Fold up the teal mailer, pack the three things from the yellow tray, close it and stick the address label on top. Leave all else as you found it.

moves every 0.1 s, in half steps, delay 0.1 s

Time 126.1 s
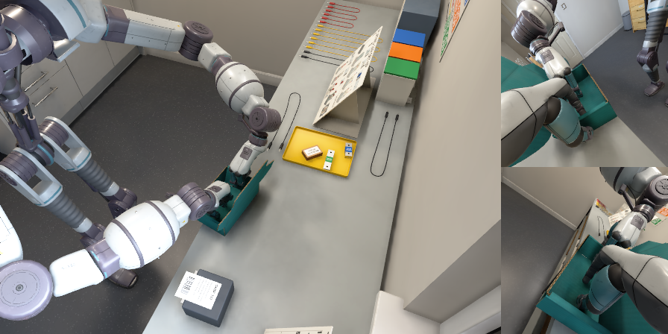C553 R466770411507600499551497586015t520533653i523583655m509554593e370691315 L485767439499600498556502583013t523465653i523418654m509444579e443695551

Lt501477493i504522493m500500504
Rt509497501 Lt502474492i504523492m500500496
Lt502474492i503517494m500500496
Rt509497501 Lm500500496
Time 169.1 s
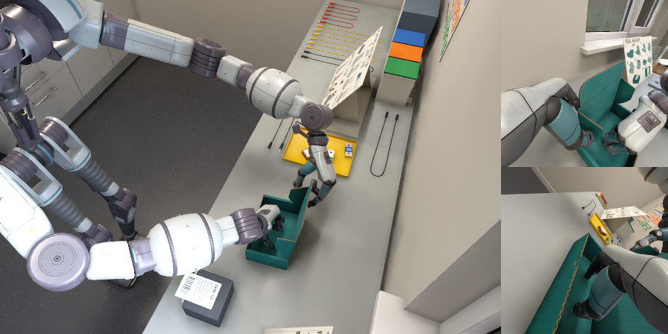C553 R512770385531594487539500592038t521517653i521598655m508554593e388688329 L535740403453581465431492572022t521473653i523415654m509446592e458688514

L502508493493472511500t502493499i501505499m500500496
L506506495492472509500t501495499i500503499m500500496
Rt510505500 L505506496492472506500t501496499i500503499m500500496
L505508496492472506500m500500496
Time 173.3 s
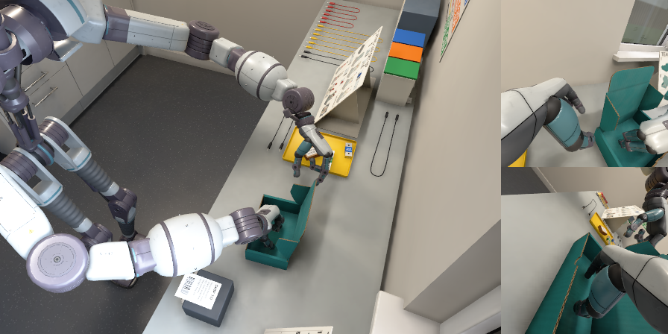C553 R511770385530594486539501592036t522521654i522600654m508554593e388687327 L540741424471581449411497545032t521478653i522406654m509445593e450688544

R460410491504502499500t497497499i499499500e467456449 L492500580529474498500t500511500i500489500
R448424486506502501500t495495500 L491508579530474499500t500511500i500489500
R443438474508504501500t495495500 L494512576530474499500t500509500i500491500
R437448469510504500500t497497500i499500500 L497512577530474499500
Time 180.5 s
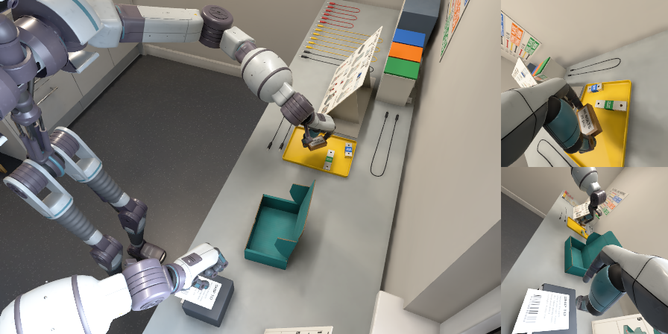C553 R465734338522598498568486572019t521530653i523586655m508554593e337664273 L556752475492598519408500461041t522483653i521399655m509445583e463676543

hold
Lm500499498
hold
L500498500
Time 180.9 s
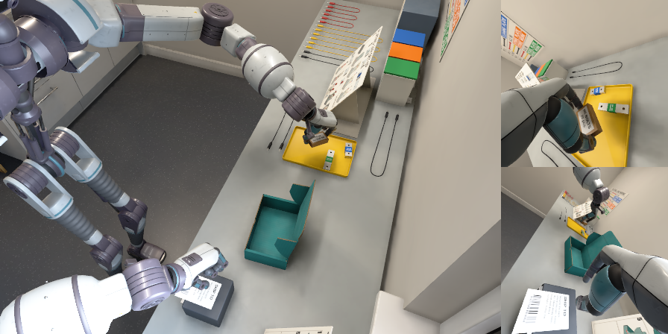C553 R466734338522598498568486572019t521530653i523586655m508554593e337664273 L556748475492598519408500461041t522483653i521399655m509445579e463674543

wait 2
L501498502
hold
L502498499
hold
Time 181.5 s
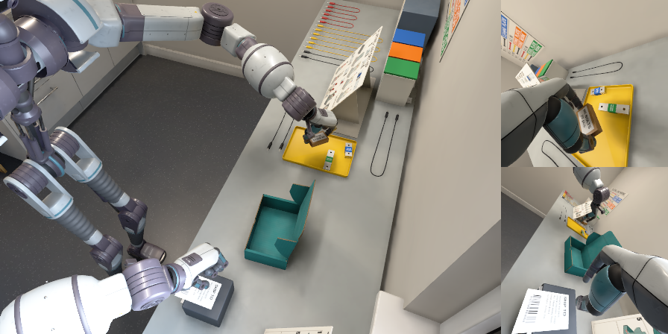C553 R466734338522598498568486572019t521530653i523586655m508554593e337664273 L556748475492598519408500461041t522483653i521399655m509444579e463674543

hold
hold
L488498492500516500500
L477498480500530500500
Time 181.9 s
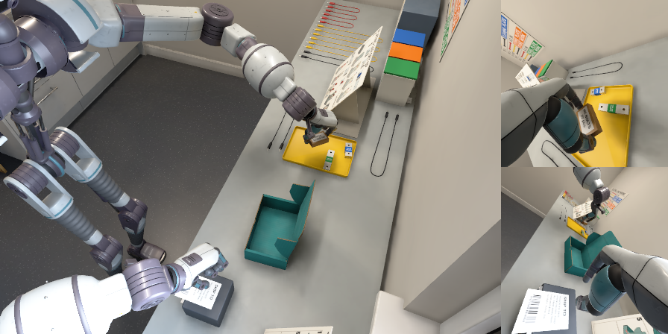C553 R466734338522598498568486572019t521530653i523586655m508554593e337664273 L556748474492598519408500461041t522483653i521399655m509444579e464674543

L470496475500540500500
L470496475500540500500
L470496475499540498500
L470498475497540500500
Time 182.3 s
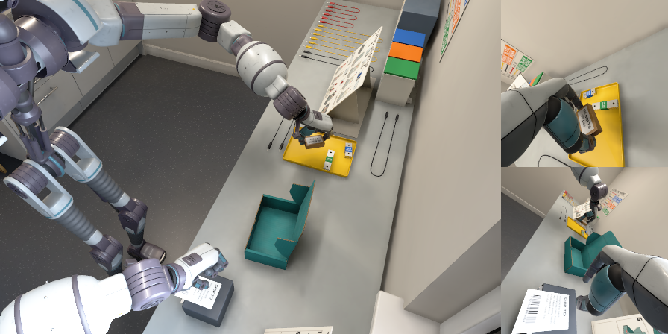C553 R466734338522597498568486572019t521530653i523586655m508554593e337664273 L551747470497598521401500484041t522483653i521399655m509444579e461673549

L471496477498540501500e485482530
L471496477498540501500e488482527
L470496475500540500500e487484526
L470498475498540501500
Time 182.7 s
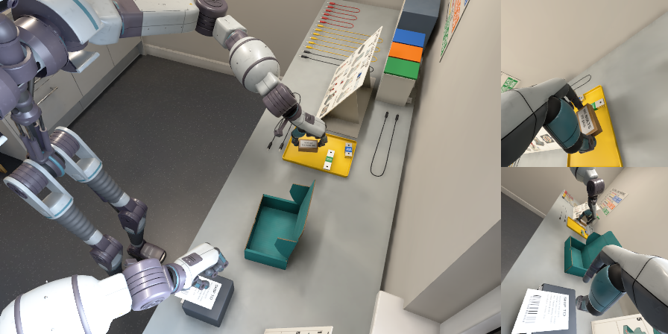C553 R466734338522597498568486572019t521530653i523586655m508554593e337664273 L546747465503598521401500513041t522483653i521399655m509444579e458670554

L473494476497540500500
L471496477497540500500
L471500477498540501500
L473496476498540501500
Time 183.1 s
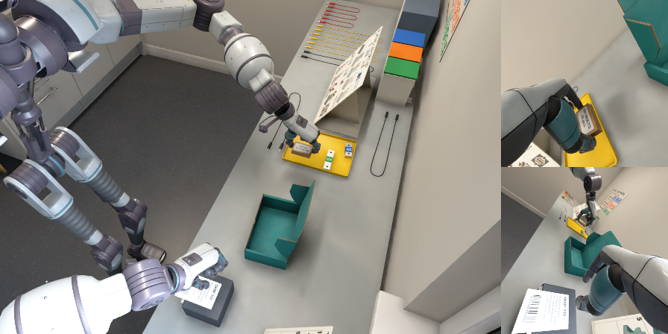C553 R465734338522598498568486572019t521530653i523586655m508554593e337664273 L540747460509598520408500540041t522483653i521399655m509444579e455668559

L470498475498540501500
L471496477498540501500
L471496477498540501500e494482512
L473496476497540500500e497482510
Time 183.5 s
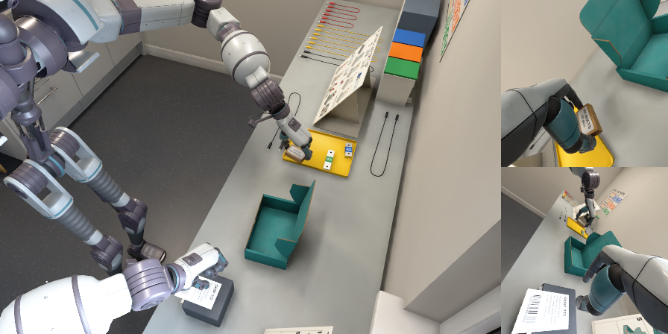C553 R466734338522598498568486572019t521530653i523586655m508554593e337664273 L534746455513598517423500564041t522483653i521399655m509444579e453666562

L473496476497540500500
L471498477498540501500
L474494477500540500500
L473496478500540500500
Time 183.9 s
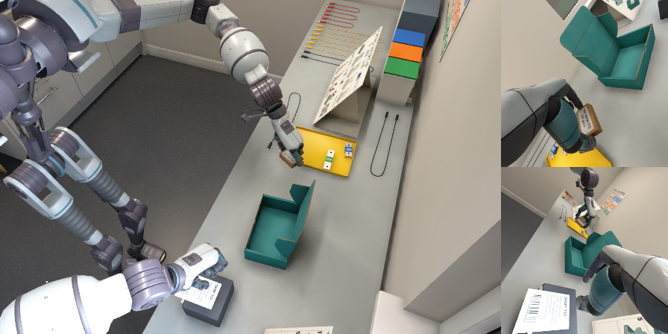C553 R465734338522598498568486572019t521530653i523586655m508554593e337664273 L529746450518598512444500583041t522483653i521399655m509444579e453663563

L471498477498540501500
L473498476500540503500
L473498476500542503500
L474498477498542501500
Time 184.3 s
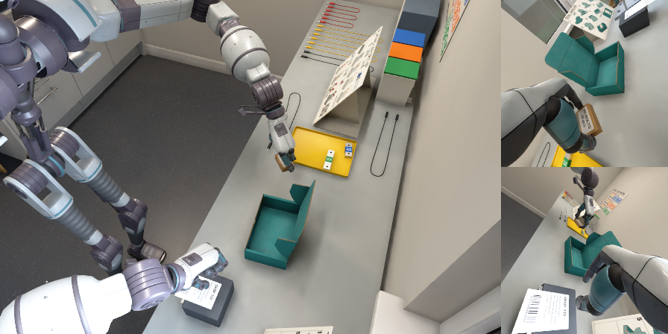C553 R466734338522598498568486572019t521530653i523586655m508554593e337664273 L523745445521598507469500595041t522483653i521399655m509444579e453662563

L474498477498540501500
L474496477498540501500
L471496477501540502500e515500480
L473498476501538502500e515500480
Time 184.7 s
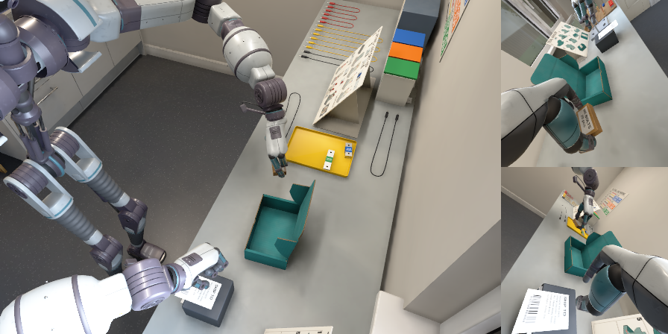C553 R466734338522598498568486572019t521530653i523586655m508554593e337664273 L518745440522598500497500600041t522483653i521399655m509444579e455662561

L474498467501536502500
L473502457498532501500
L476502438498524501500
L478504425501516502500
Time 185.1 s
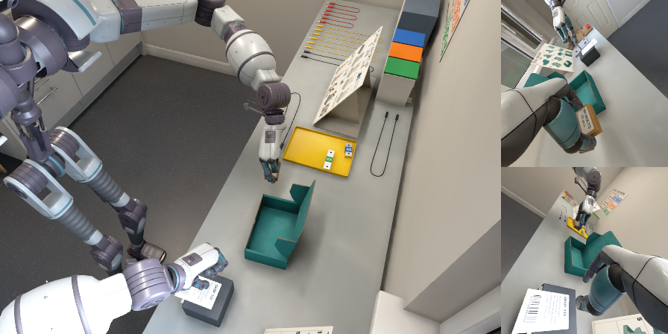C553 R466734338522598498568486572019t521530653i523586655m508554593e337664273 L512745433521598495523500597041t522483653i521399655m509444579e458663556

L479504404501508502500e539516430
L479506394e541514423
L478508387e541516416
L480508395500500500500e536518420
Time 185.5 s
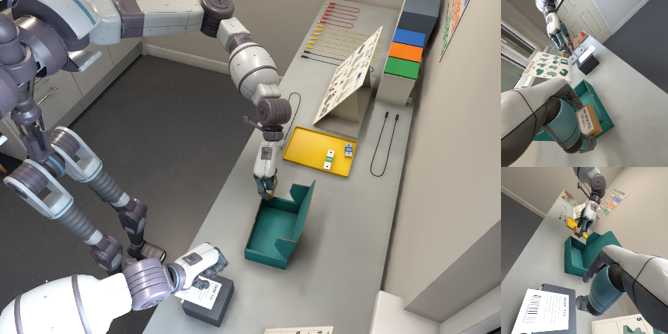C553 R466734338522597498568486572019t521530653i523586655m508554593e337664273 L508746415520598494530500595041t522483653i521399655m509444579e466667543

L488500430e522510447
L494500474e507504479
L500500500
hold
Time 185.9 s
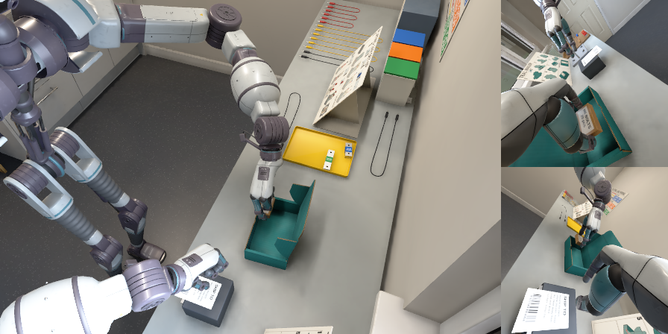C553 R466734337522598498568486572019t521530653i523586655m508554593e337664273 L506747400520598494530499595041t522483653i521399655m509444579e471669532

hold
hold
hold
L502500499
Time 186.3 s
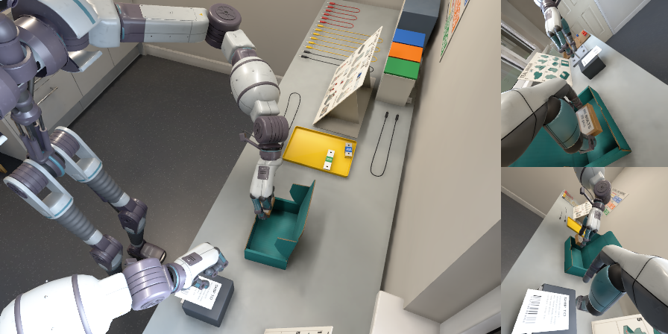C553 R466734338522598498568486572019t521530653i523586655m508554593e337664273 L506747401520598494530500595041t522483653i521399655m509444579e470669532

L502498499
hold
hold
hold
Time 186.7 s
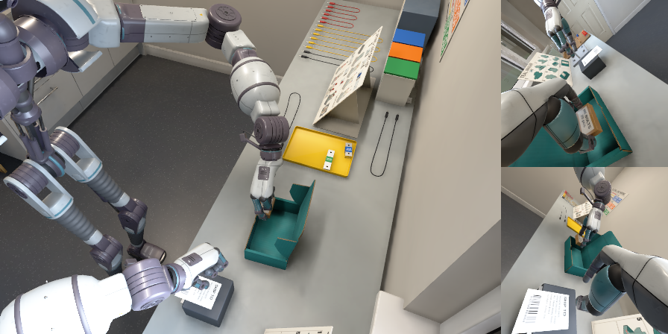C553 R466734338522598498568486572019t521530653i523586655m508554593e337664273 L506747401520598494530500595041t522483653i521399655m509444579e471669532

L506538485
L510576474499502498500
L501598479500502500500e500546464
L495584494e496534483
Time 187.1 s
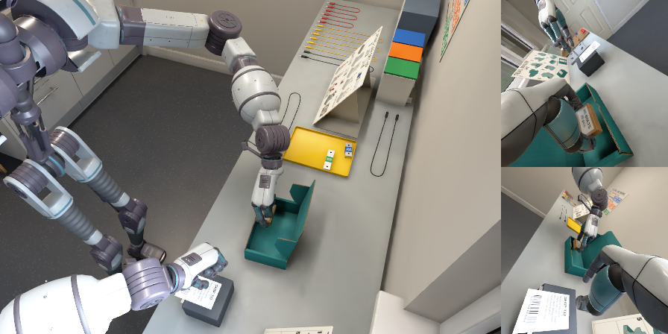C553 R465734338522598498568486572019t521530653i523586655m508554593e337664273 L507757397520598493531500595041t522483653i521399655m509444579e471673528

L491568502e494526489
L493554503
L498528501
L501512502t501481498i502519498
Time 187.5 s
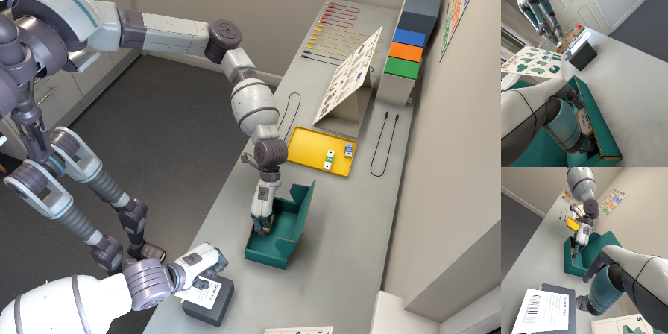C553 R466734338522597498568486572019t521530653i523586655m508554593e337664273 L506769397520598493531500595041t522483653i521399655m509444579e470680525

Lt501494500i501506500
Lt500501500i500499500
hold
Li500499500
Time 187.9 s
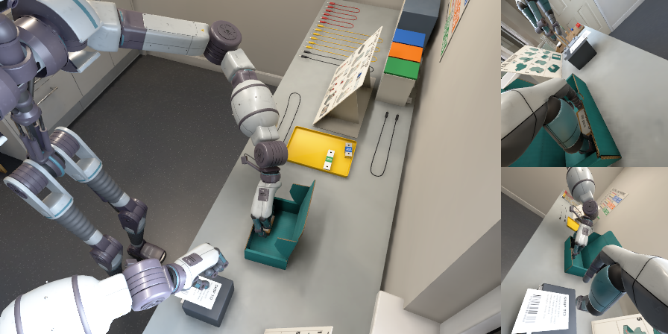C553 R466734338522598498568486572019t521530653i523586655m508554593e337664273 L506770397520598493531500595044t522485653i521398655m509444579e470680525

Lt500501500
Lt500503500i500498500
Lt500508500i500494500m500501504
Li500493500m500500507
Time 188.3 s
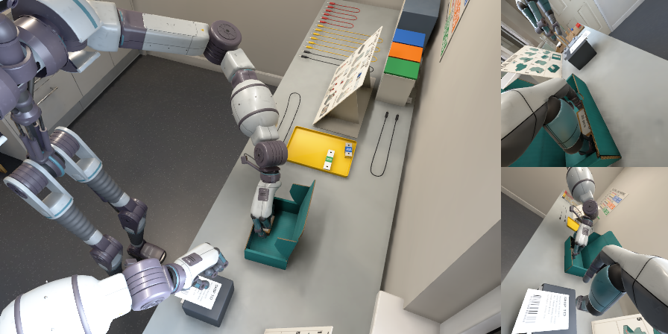C553 R466734338522598498568486572019t521530653i523586655m508554593e337664273 L506770397520598493531500595047t522487653i521396655m509444579e470680525

Lt499504500i500497500m500500507
Lm500500508
Lt500499500i500501500m500500506
Lm500501505
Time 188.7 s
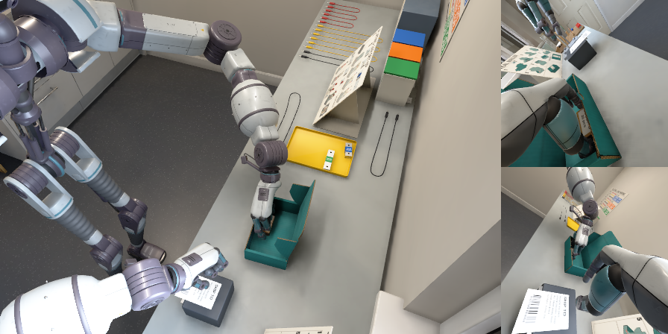C553 R466734338522598498568486572019t521530653i523586655m508554593e337664273 L506770397520598493531500595054t521493653i521391655m509445589e470680525

hold
Lm500500502
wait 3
L498500501
hold
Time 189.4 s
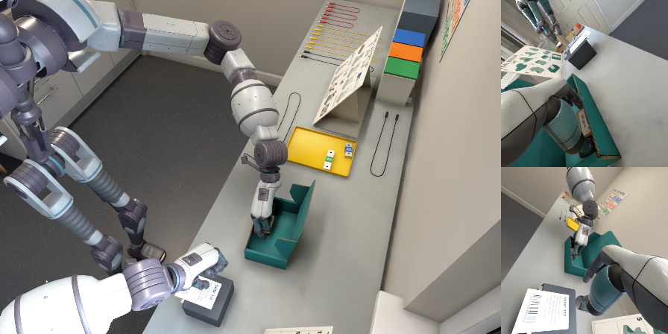C553 R466734338522598498568486572019t521530653i523586655m508554593e337664273 L506770397520598493531500595053t521492653i521391655m509445593e470680525

hold
hold
L497454502
L493410511t500498500i500501500
L500386528t500495500i500504500e503442546
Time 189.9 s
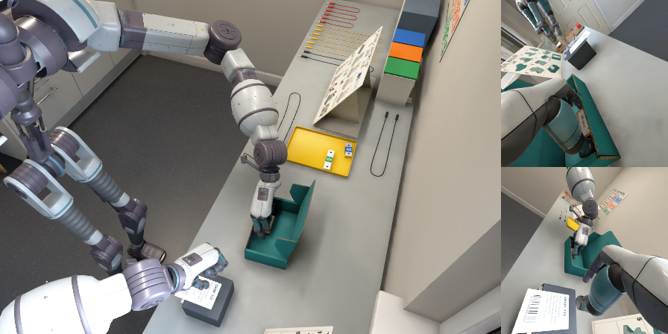C553 R466734338522598498568486572019t521530653i523586655m508554593e337664273 L505768398520598494531500595053t521492653i521391655m509445593e470680526

L503406549t500492500i500508500e495446555
L514434576t500490500i500510500e484458567
L521456593t500489500i500510500e472468577
L525478611t500501500i500501500e462476581
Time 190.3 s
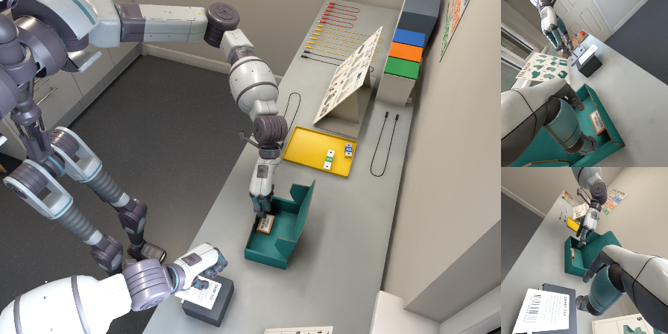C553 R465734338522597498568486572019t521530653i523586655m508554593e337664273 L506748406521598493531500595041t522484653i521399655m509445593e468669537

L526486612t500496499i501506499m500500499e460478578
L531490603500492500500t500501500i500502500m500501500e462480568
L536496587501484502500t499496500i500505500m500501500e470482555
L546498563501472502500t500500501i499500500
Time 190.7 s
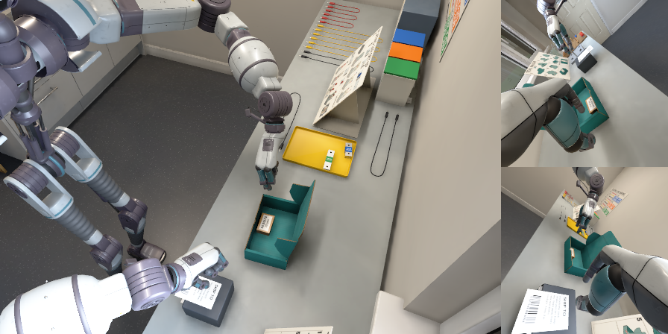C553 R466734338522597498568486572019t521530653i523586655m508554593e337664273 L511745428520598493529501596033t522480653i522406654m509446593e461664553

L555500546501464502500t500490499i501509499m500500498
L557500536500460500500t500499500i500501500m500499500
L557500536502458499500t500499500i500501500
L557502536502458499500i500497500
